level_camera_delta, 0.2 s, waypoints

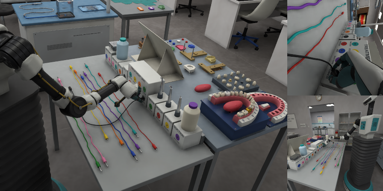R 64 973 1372, 62 73 30, -44 0 90, 12, tips 16 28 124, 15 66 125, 7 44 71, -10 41 62, -22 40 56. Base. Camera 1022, 5 57 82, 100 -9 0

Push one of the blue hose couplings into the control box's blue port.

R500500500500500500501t500500500i500500500m500500502r500500502l500500502 B501500500
